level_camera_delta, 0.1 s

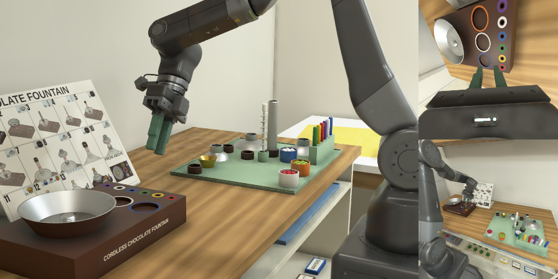R -112 291 1140, -22 86 -45, 42 51 75, 25. Base. Camera 1296, 0 23 97, 100 0 0

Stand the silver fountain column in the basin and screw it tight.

R533490554506476497509 B500500500
